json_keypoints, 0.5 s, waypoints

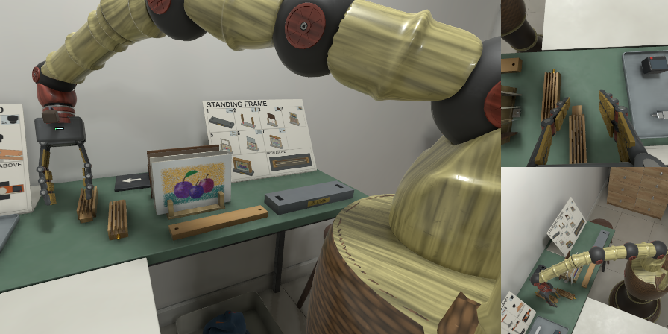R 720 301 868, -38 14 -91, 33 94 1, 62. Base. Camera 16 414 1163, 66 -67 -35, -71 -71 3
{"arm": {"points": [765.4, 284.4, 978.0, 706.4, 262.8, 867.9, 733.4, 339.7, 868.6]}, "base": [0.0, 0.0, 0.000]}

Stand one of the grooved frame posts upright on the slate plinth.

{"arm": {"points": [768.3, 282.7, 991.2, 717.2, 258.9, 877.7, 731.3, 339.0, 883.9]}, "base": [0.6, 0.0, 0.000]}
